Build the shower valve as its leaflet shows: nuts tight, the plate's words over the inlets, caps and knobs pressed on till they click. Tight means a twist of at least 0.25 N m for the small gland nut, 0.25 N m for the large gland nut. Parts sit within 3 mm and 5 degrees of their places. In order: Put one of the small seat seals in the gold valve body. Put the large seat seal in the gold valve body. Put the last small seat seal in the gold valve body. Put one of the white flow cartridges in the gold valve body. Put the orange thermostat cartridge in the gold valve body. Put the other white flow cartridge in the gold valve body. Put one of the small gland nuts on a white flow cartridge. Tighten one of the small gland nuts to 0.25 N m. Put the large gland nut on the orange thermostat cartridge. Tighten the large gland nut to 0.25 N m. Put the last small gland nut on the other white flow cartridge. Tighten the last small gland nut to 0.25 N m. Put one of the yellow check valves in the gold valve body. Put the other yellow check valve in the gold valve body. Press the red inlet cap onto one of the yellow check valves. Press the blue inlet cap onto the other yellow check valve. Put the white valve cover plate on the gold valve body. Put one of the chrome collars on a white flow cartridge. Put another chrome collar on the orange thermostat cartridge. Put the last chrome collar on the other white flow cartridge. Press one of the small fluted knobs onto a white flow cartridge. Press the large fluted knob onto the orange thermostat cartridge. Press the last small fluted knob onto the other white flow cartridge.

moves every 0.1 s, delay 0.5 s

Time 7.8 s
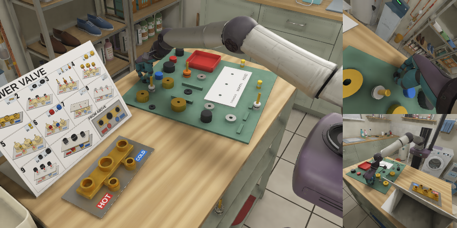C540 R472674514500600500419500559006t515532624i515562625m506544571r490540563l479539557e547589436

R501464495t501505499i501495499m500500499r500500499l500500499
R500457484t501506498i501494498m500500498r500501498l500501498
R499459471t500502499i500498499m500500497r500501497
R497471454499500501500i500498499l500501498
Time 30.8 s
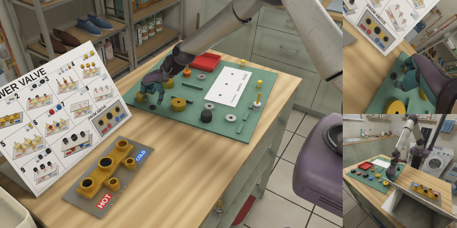C540 R483669470500600500407500536020t515522625i515571625m507543574r490540566l479539560e564555432

hold
Rt500507500i500495500
hold
hold
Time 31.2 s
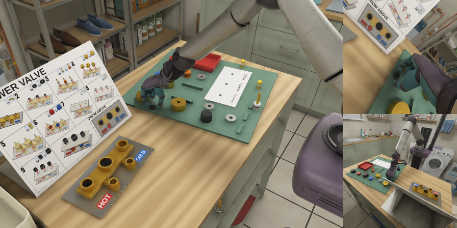C540 R482674470500600500407500536020t515522625i515571625m507543574r490540566l479539560e563558434

Rt500506500i500494500
Ri500494500
Rt500505500i501494500
Rt500502499i500497499
Rt500507498i501492498m499500499r500500499l500500499
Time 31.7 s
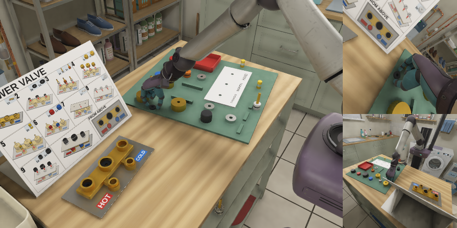C540 R482674470500600500407500536015t515527625i515569626m507543574r490540566l479539560e563558435

R501500499t500508497i501491497m500500497r500500497l500500498
R501497499l501500497
R501492497m500500497r500500497
R497486488t501506499m500500497r500500497l500501498
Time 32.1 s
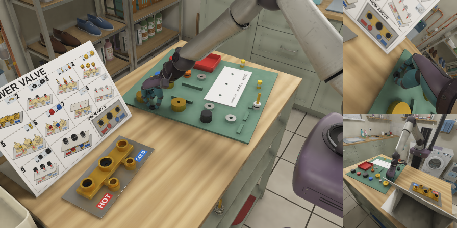C540 R482674470500600500407500536008t515531625i515564626m507543574r490540566l479539560e563558434

R491481475t501505499i501495499m500500497l500501498
R484482459499500501500t501506499m500500497r500501498l500501498
R480486446498500501500t501504499i501496499m500500497r500500497l500501498
R477489440497500501500t500502499i500498499m500500497r500501497l500501498
R476489438497500501500m500501498
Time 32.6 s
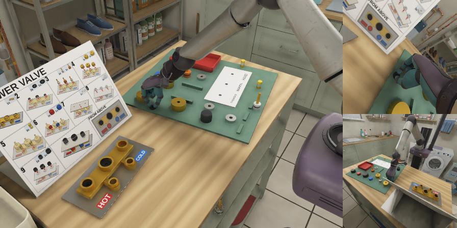C540 R482673470500600500407500536000t515536623i516558624m507544571r490540563l479539557e563558434

R476490438497500501500
R476489438r499501499
R477490438498500501500
R478491440498500501500
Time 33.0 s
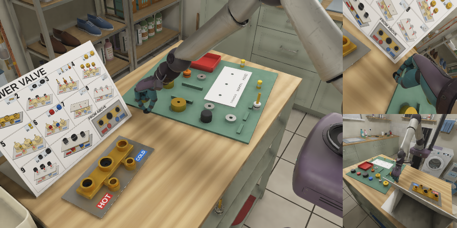C540 R477667455499600498407500536000t515536624i516558624m507544567r490541560l478541554e560552425

R482495451498500501500
R487499464498500501500
R493501480
hold
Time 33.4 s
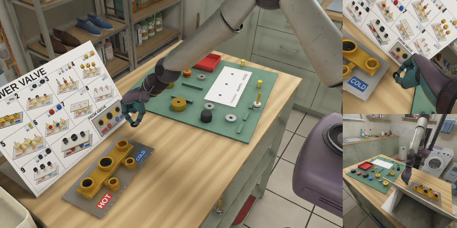C540 R467664431498600495407500536000t515536623i516558624m507545565r490542558l478541553e552548405

hold
hold
R502503500
R503507500
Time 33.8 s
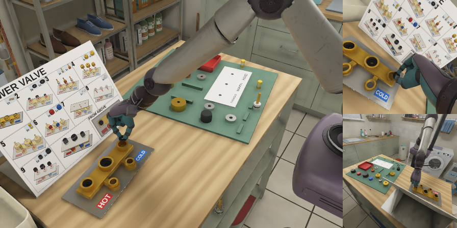C540 R462663417497600493407500536000t515536623i516558624m507545565r490542558l478541553e549548395

R503510500
R502509500
R502506500
hold
hold
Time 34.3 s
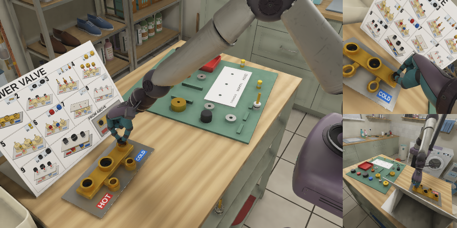C540 R461663416497600492407500536000t515536623i516558624m507545565r490542558l478541553e548548394

hold
Rt500501500i500499500r500500501
R501498500t500496501i499504501m500499503r500499503l500500502
Rt500489501i499510501r500499507l501497504
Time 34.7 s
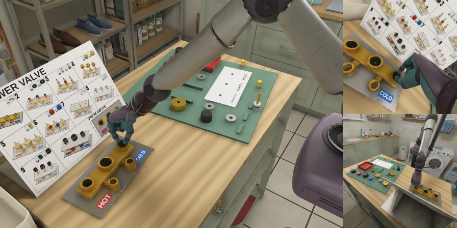C540 R461667416497600492407500536000t515536623i516558624m507545565r490542558l478541553e547550395

R501497500t500487501i499512501m500499507r500499506l500499503
R502494500r500499505l500500503
R502490500m499500505r500500502l500500502
R502491500i500501500
